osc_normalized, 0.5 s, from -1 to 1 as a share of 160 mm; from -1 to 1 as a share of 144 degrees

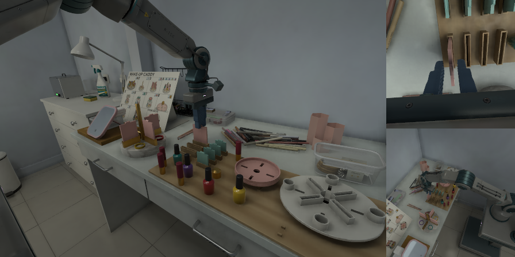R 691 18 106, 1 0 -100, -100 5 -1, 20. Base. Camera 177 -368 349, 72 59 -37, 61 -79 -7

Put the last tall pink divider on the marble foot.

[0.002, 0.001, -0.067, 0.000, 0.000, 0.000, 0.63, 0.000, 0.000, 0.000]
